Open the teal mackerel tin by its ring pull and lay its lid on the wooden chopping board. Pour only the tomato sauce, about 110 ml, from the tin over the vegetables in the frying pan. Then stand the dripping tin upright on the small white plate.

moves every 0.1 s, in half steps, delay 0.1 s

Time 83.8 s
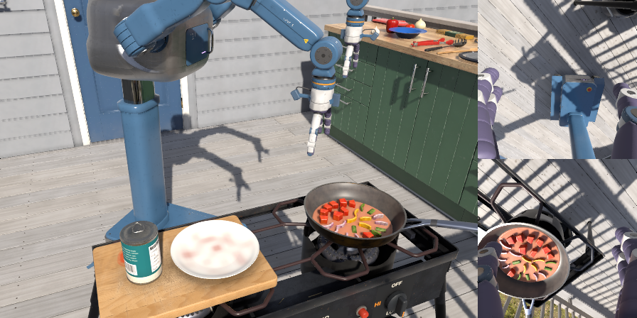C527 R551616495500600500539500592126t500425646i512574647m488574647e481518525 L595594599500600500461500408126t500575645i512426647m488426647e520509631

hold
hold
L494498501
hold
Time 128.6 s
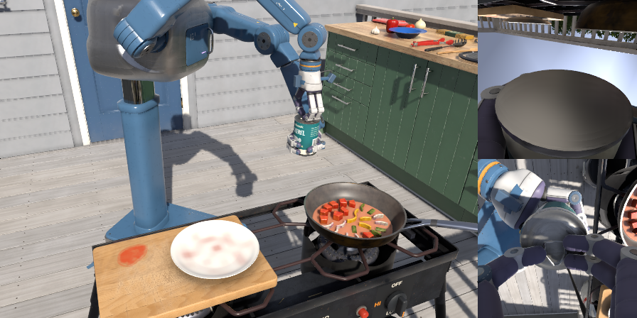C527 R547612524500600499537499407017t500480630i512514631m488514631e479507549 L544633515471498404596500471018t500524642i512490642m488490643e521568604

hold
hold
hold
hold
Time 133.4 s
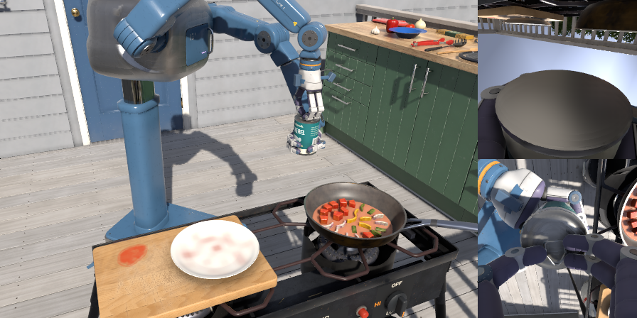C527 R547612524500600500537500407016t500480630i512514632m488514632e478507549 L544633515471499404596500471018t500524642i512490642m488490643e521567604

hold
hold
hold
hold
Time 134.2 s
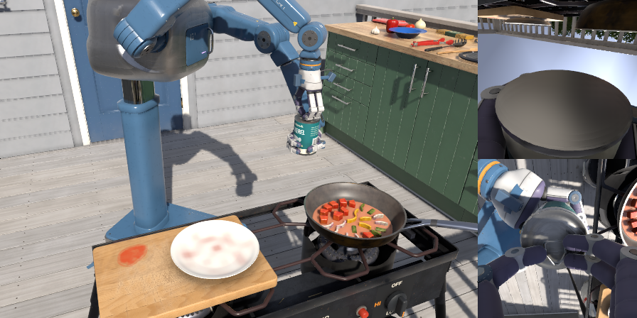C527 R547612524500600500537500407016t500480630i512514632m488514632e478507549 L544633515471499404596500471018t500524642i512490642m488490643e521567604

hold
Ri500482489m500481487
hold
hold
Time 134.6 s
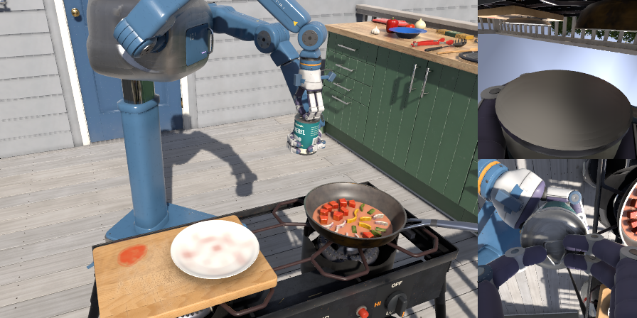C527 R547611524500600500537500407016t500480630i512514632m488514632e478507549 L544632515471499404596500471018t500524642i512490642m488490643e521567604

hold
hold
hold
hold
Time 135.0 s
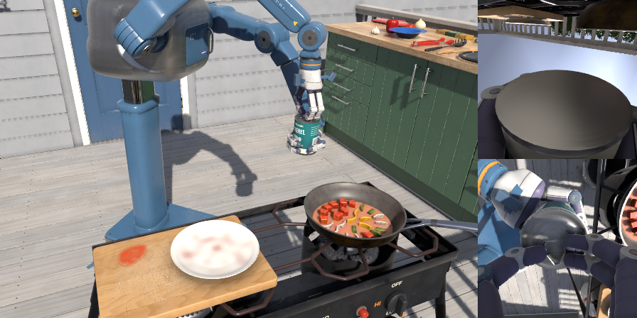C527 R547611524500600500536500407016t500480630i512514632m488514632e478507549 L544632515471499404596500471018t500524642i512490642m488490643e521567604

hold
hold
hold
R493490504
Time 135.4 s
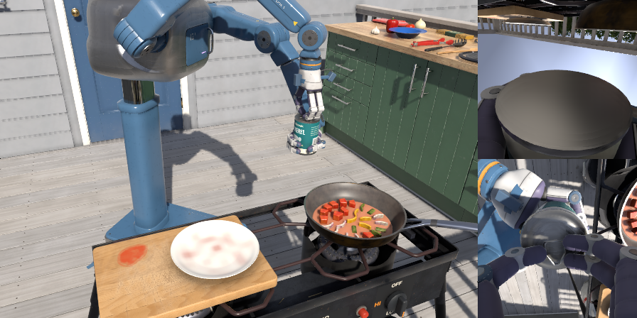C527 R547611524500600500536500407016t500480630i512514632m488514632e478507549 L544632515471499404596500471018t500524642i512490642m488490643e521566604

hold
R496488505
hold
hold
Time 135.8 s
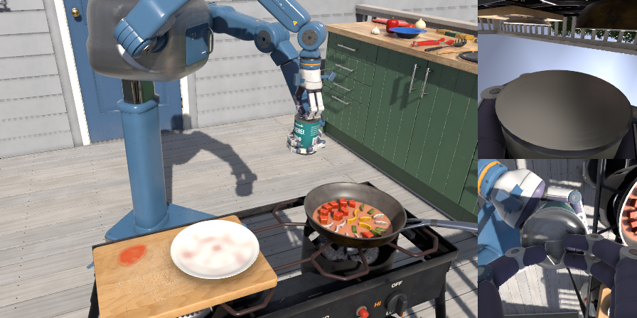C527 R547611524500600500536500407016t500480631i512514632m488514632e478506549 L544632515471499404596500471018t500524642i512490642m488490643e521566604

hold
hold
hold
hold
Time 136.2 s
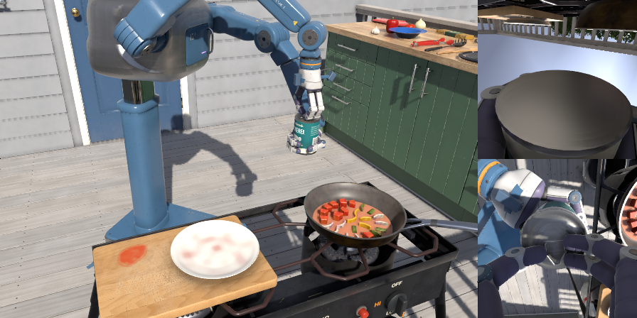C527 R547611524500600500536500407016t500480631i512514632m488514632e478506549 L544632515471500404596500471018t500524642i512490642m488490643e521566604

hold
hold
R494488506
hold
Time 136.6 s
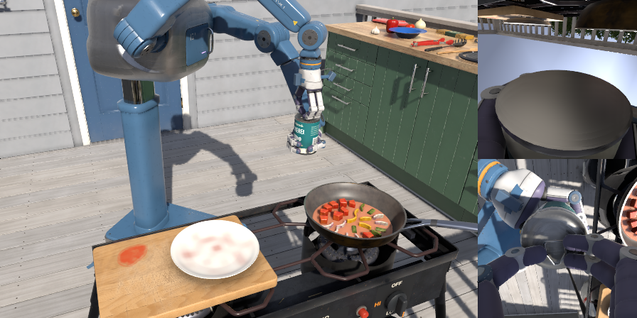C527 R547611524500600500536500407016t500480631i512514632m488514632e478506549 L545632515471500404596500471018t500524642i512490642m488490643e521566604

R495488503
R495488503m500481485
hold
hold
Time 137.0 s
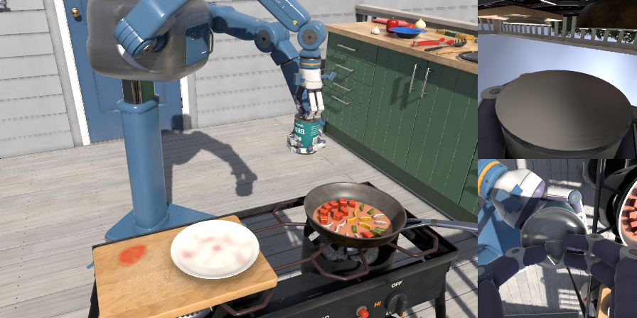C527 R547611524500600500536500407016t500480631i512514632m488514632e478506549 L545632515471500404596499471018t500524642i512490642m488490643e521566604

hold
hold
hold
hold
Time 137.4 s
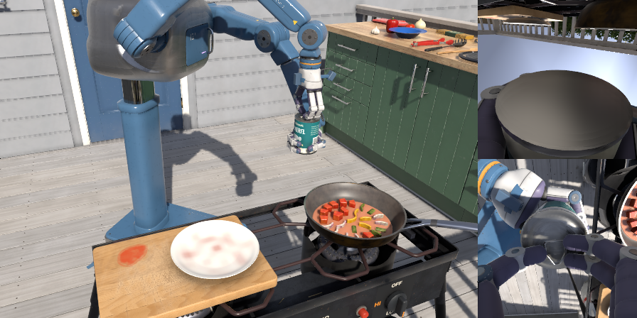C527 R547611524500600500536500407016t500480631i512514632m488514632e478506549 L545632515471500404596499471018t500524642i512490642m488490643e521566604

hold
R494488506
hold
R494486506
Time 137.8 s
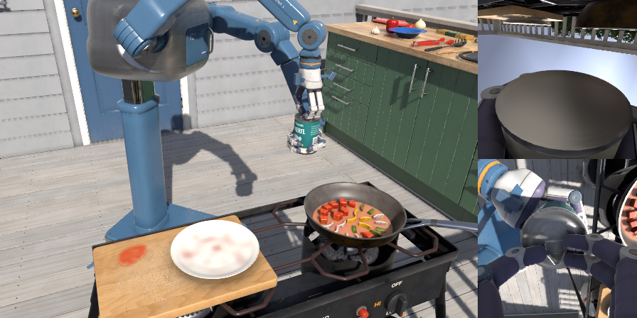C527 R547611524500600500536499407016t500480631i512514632m488514632e478506549 L545632515471500404596499471018t500524642i512490642m488490643e521566604

hold
hold
hold
hold
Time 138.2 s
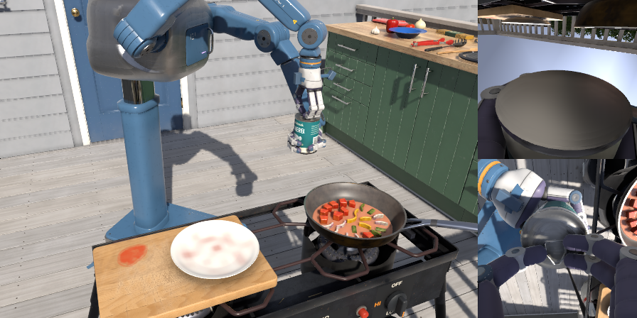C527 R547610524500600500537499407016t500480631i512514632m488514632e478506549 L545631515472499404596499472018t500524642i512490642m488490643e521566604

hold
hold
hold
hold
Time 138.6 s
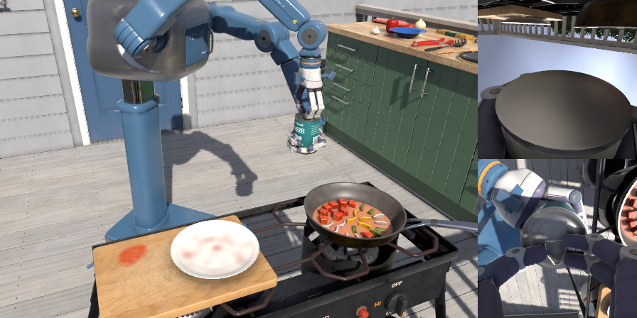C527 R547610524501600499537499407016t500480631i512514632m488514632e478506549 L545631515472499404596499472018t500524642i512490642m488490643e521566604

hold
hold
hold
hold
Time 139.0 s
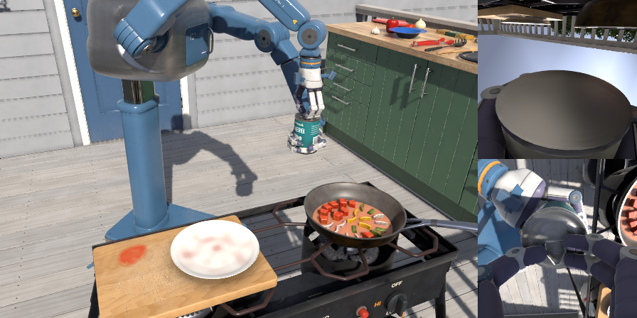C527 R547610524501600499537499407016t500480631i512514632m488514632e478506549 L545631515472499404596499472018t500524642i512490642m488490643e521566604

hold
hold
hold
hold
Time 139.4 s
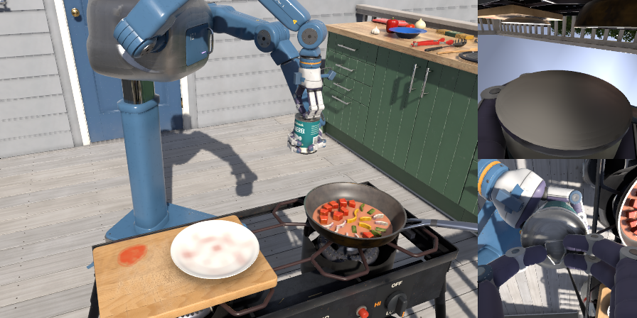C527 R547610524501600499537499407016t500480631i512514632m488514632e478506549 L545631515472499404596499472018t500524642i512490642m488490643e521566604

hold
hold
hold
hold
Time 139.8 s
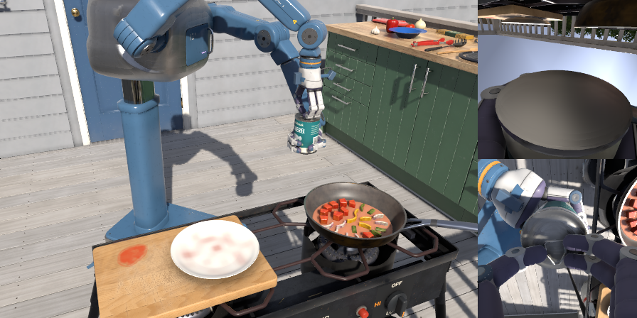C527 R547610524501600499537499407016t500480631i512514632m488514632e478506549 L545631515472499404596499472018t500524642i512490642m488490643e521566604

hold
hold
hold
hold
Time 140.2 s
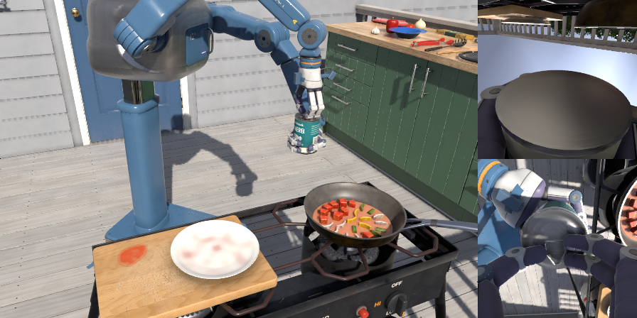C527 R547610524501600499537499407016t500480631i512514632m488514632e478506549 L545631515472499404596499472018t500524642i512490642m488490643e521566604

hold
hold
hold
hold
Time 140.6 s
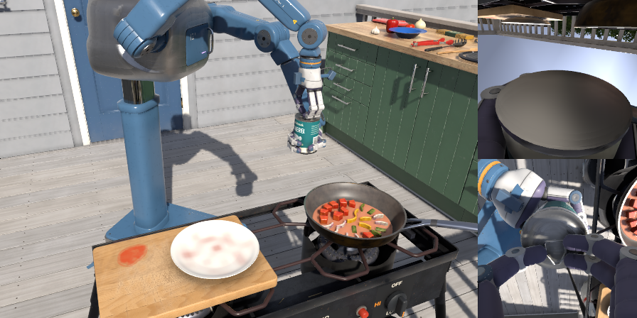C527 R547610524501600499537499407016t500480631i512514632m488514632e478506549 L545631515472499404596499472018t500524642i512490642m488490643e521566604

Ri500482489m500480484
hold
hold
hold
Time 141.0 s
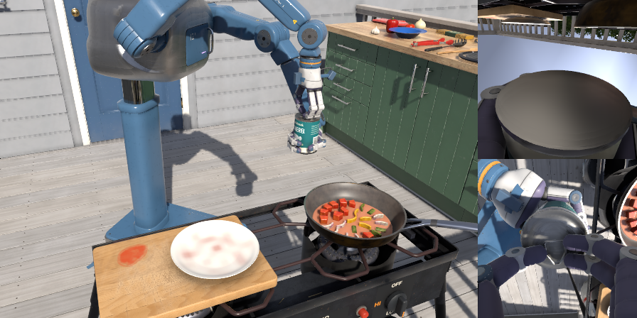C527 R547610524501600499537499407016t500480631i512514632m488514632e478506549 L545631515472499404596499472018t500524642i512490642m488490643e521566604

hold
hold
hold
hold
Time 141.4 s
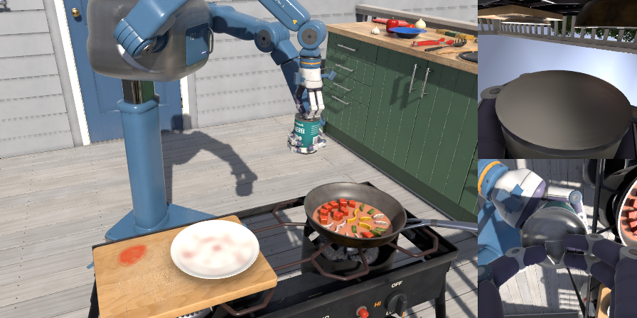C527 R547610524501600499537499407016t500480631i512514632m488514632e478506549 L545631515472499404596499472018t500524642i512490643m488490643e521566604

hold
hold
hold
R496486505
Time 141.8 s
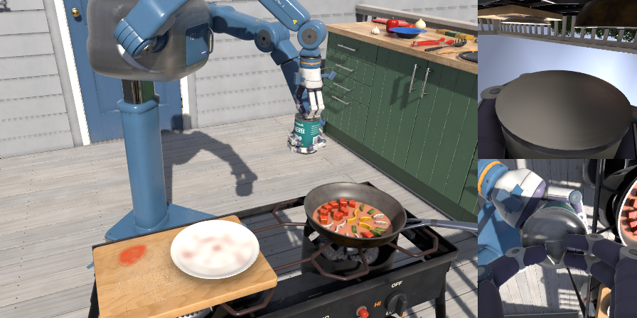C527 R547610524501600499537499407016t500480631i512514632m488514632e478506549 L545631515472499404596499472018t500524642i512490643m488490643e521566604

hold
R495486503
R495484503
hold
